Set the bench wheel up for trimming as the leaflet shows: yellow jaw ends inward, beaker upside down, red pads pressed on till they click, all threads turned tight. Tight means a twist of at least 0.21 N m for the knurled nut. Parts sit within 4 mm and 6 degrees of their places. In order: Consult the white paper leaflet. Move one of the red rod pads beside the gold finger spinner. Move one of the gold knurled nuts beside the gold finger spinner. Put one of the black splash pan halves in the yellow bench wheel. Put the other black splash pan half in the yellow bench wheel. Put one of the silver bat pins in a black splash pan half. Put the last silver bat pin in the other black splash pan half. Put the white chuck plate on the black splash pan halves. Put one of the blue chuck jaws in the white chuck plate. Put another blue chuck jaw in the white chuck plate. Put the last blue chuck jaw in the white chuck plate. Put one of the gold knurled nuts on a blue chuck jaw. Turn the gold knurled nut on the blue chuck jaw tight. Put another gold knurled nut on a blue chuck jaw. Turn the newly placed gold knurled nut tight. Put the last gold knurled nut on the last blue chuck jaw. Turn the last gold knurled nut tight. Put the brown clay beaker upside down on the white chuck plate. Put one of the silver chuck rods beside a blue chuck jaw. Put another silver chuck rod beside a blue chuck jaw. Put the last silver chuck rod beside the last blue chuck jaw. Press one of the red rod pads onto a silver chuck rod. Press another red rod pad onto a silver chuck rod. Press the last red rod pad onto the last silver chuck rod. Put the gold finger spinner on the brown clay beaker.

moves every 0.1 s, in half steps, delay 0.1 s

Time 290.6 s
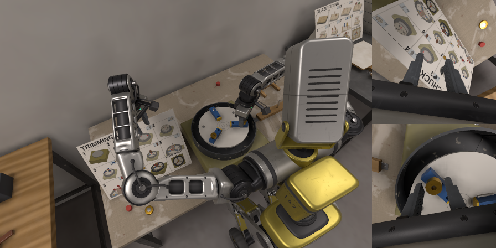C552 R540678380500600500462500407037e599635420 L439642355500600500453500412037e452620291

R500500500500396500500
R500500500502434500500
R500500500502474500500
hold
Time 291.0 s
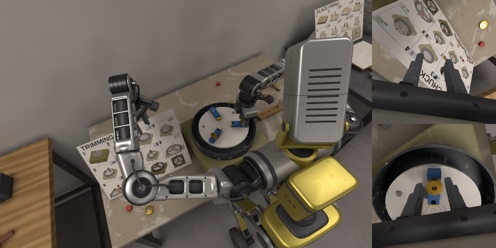C552 R540678380500600500522500402037e598638421 L439642355500600500453500412037e452620291

hold
R502500498500484500500
R502500498500468500463e504498501
R502500500498474500500
